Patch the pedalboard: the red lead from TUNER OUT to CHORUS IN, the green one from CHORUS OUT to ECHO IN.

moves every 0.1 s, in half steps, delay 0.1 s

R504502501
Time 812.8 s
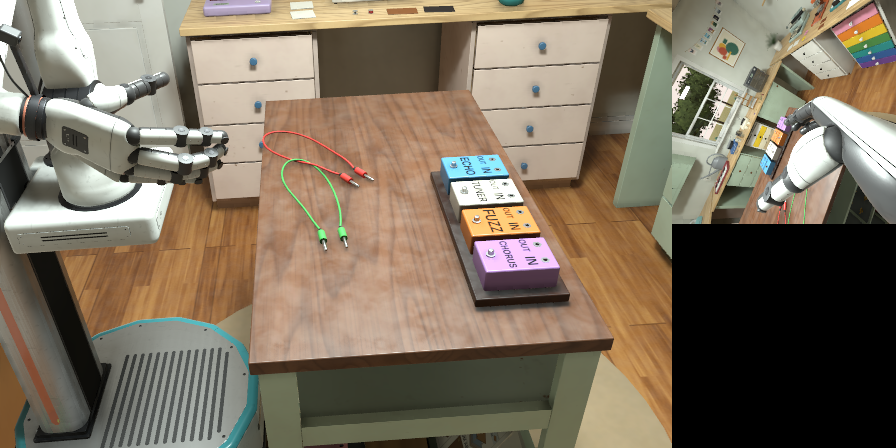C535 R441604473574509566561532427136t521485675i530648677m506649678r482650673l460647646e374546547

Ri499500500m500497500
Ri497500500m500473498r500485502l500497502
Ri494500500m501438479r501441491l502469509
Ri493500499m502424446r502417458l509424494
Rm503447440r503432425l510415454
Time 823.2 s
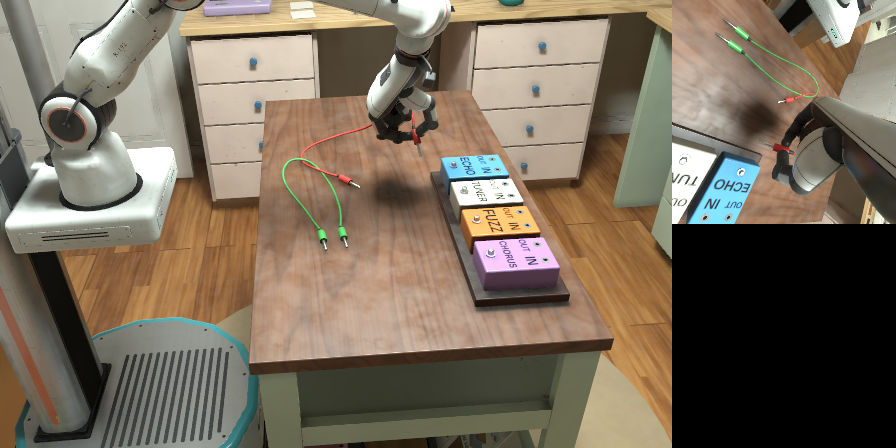C535 R541657549553580529416544532000t525552654i526579656m509564589r486560580l469559572e439574534

R570476445546536486500
R568480450544536486500
R570484449544538486500
R571488453543540489500
R571492455543540489500
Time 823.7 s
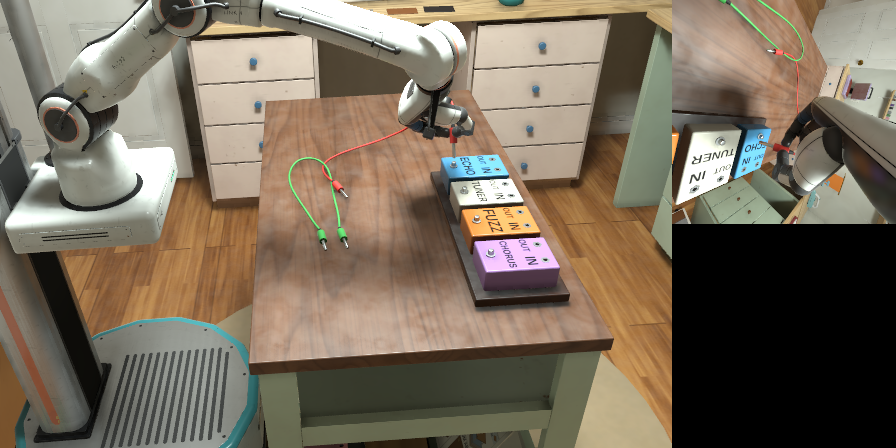C535 R559650535571561536439529574000t525552654i526579656m509564589r486560580l469559572e443581520

R572496461541538489500
R573500463539538489500
R572508469535536492500
R567516474529530493500
R554524485519520495500
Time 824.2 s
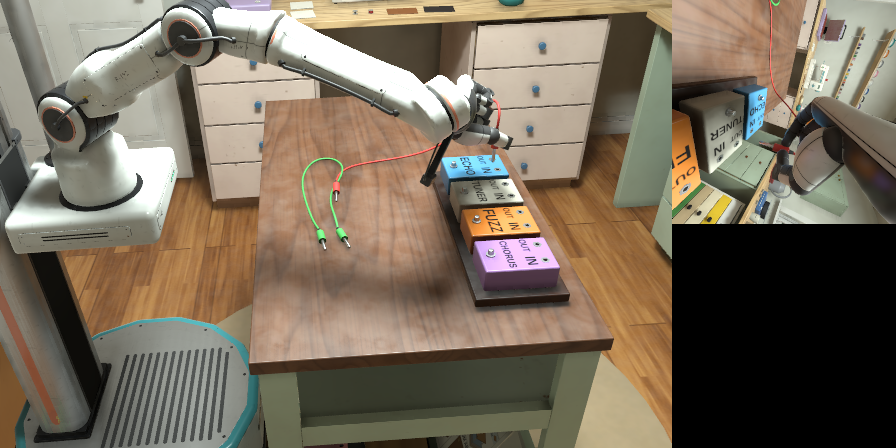C535 R578649526584546528467502594000t525552654i526579656m509564589r486560580l469559572e447591513

R539528493510510496500
R522524500503504495500
R513518502
Rt502520489i504481489r499501499
Rt502516492i503485492m500501499r499502498l500501499
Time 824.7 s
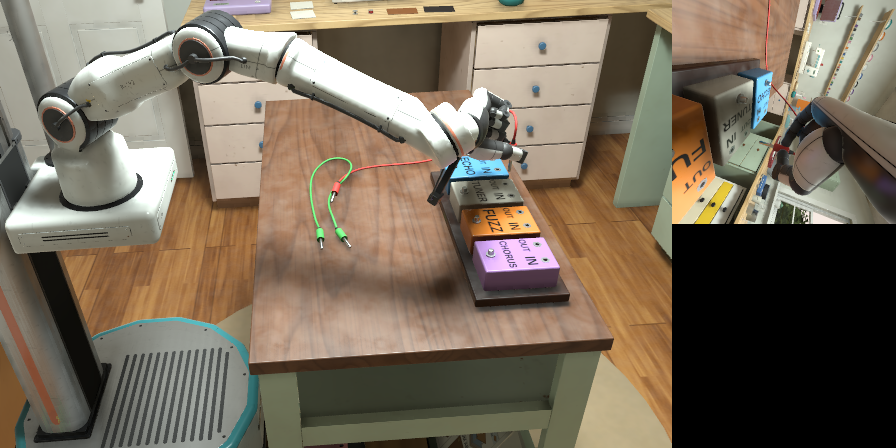C535 R583653525586543526472499596000t525552654i526579656m509564589r486560579l469559572e450596512

Rt501512495i502489495m500501498l500501498
Rt501510496i502491496l500500499
Rt501510495m500499500
Ri502490495m500499501r500500501l501499501
hold
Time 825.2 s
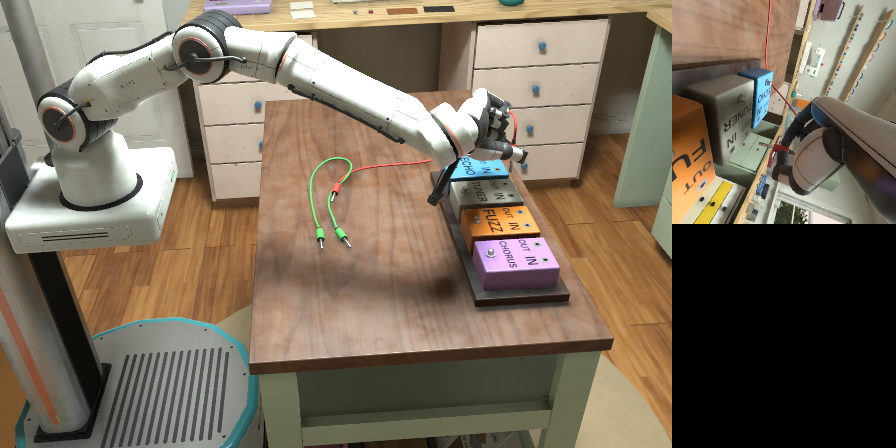C535 R583653525587543526472499596000t525551655i526580657m509564588r485562579l468560571e450596512

hold
hold
R506504499
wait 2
R504512501504500501500
R502518502508500499500
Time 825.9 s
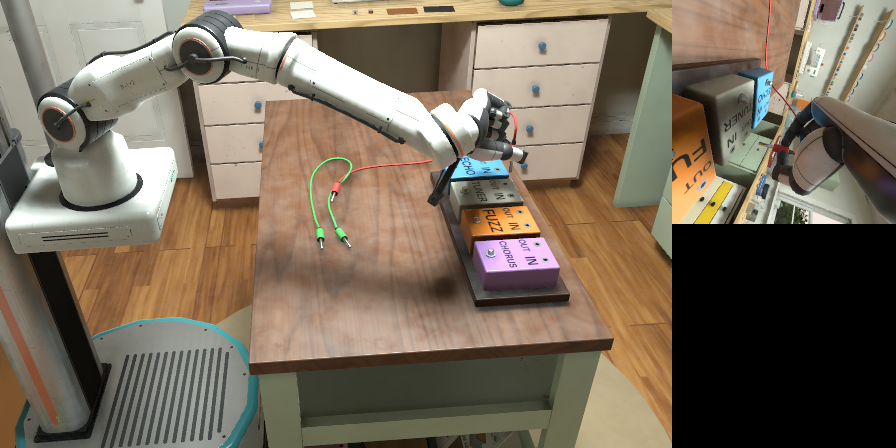C535 R583654525586543527472498596000t525551654i526580657m509564588r486562579l468559572e450596512

R500526502510500498500
R498528502510500498500
R500524502508500499500
R504514501506500499500
R504508499
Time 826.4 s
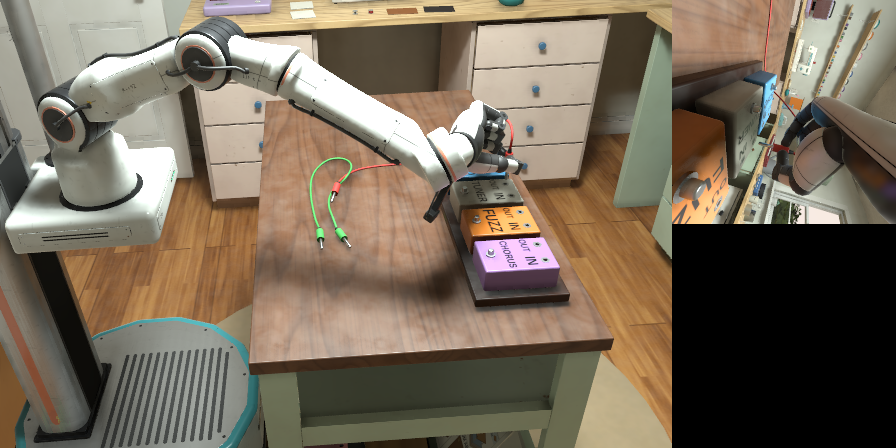C535 R582658526587539530472491595000t525551654i526580657m509564588r486562579l468559572e451599511

hold
hold
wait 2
R504504499
hold
hold
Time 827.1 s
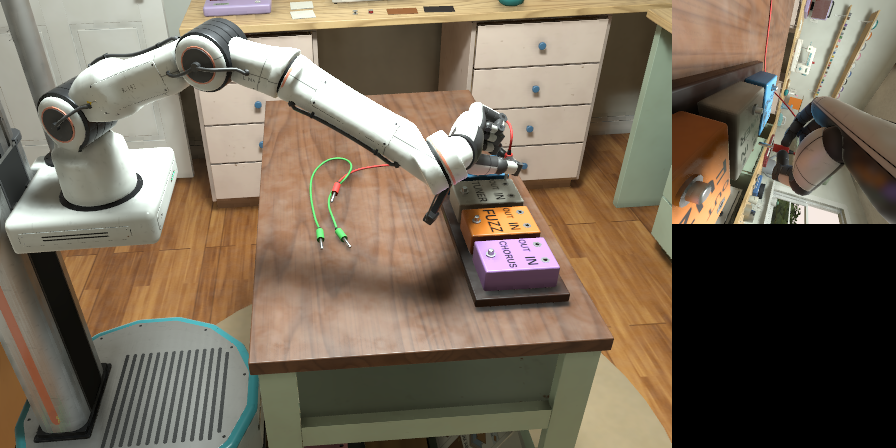C535 R582659526587539530472490595000t525551654i526580657m509564588r486562579l468559572e451599510

hold
R504506499
R504510497
R504514497
R504516499
R506516501
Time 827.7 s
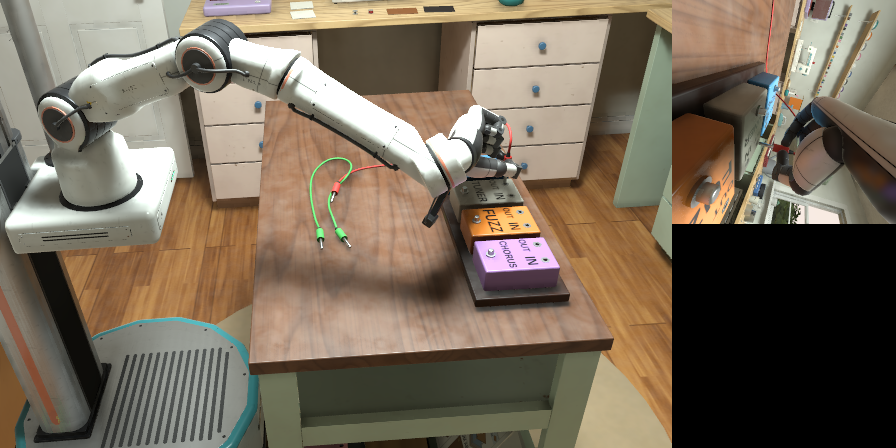C535 R581660526587539530472490595000t525551654i526580657m509564588r486562579l468559572e451599510

R506516501
R504516499
R504518499
R504520499
R504522499t503512494i502489494m500500501
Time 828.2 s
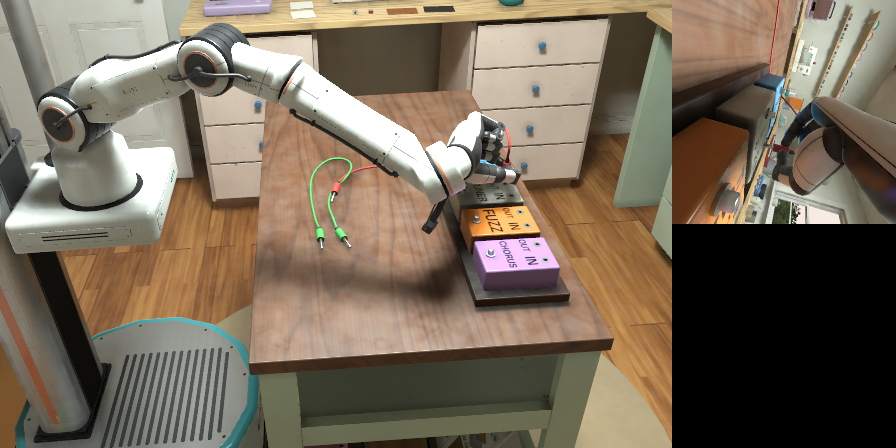C535 R581664526587539530472490595000t524551654i526580657m509564588r486562579l468559572e451601510

R504522499t503514493i502487493
R504522499t504516492i503485492
Rt504518491i504483491
Rt505520489i504481489
Rt504522488i499478486
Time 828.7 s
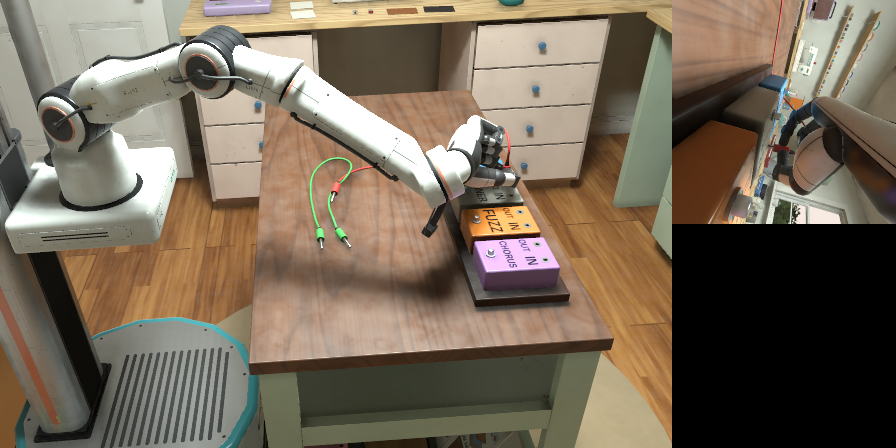C535 R581665526587539530472490595000t524551655i534579658m509564589r486562579l468559572e452602510

Rt506523488i497478485
Rt507524488
Ri504478486
hold
Rt507520490i504481489
R504502501t503509496i501492496
